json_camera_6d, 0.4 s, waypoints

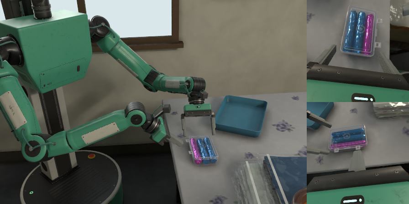R 97 153 1102, 76 53 37, 10 46 -88, 0. L 192 130 1229, 5 98 -21, -100 5 -3, 110. Camera 1470, -3 -88 -47
{"right": {"position": [0.097, 0.153, 1.102], "rotation": [0.639, -0.707, -0.302, 0.098, 0.464, -0.880], "gripper": 0.000}, "left": {"position": [0.192, 0.130, 1.229], "rotation": [0.020, -0.211, -0.977, -0.999, 0.046, -0.030], "gripper": 0.110}}

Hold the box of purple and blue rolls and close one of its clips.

{"right": {"position": [0.097, 0.153, 1.102], "rotation": [0.639, -0.707, -0.302, 0.098, 0.464, -0.880], "gripper": 0.000}, "left": {"position": [0.193, 0.156, 1.237], "rotation": [0.022, -0.212, -0.977, -0.998, 0.056, -0.034], "gripper": 0.083}}
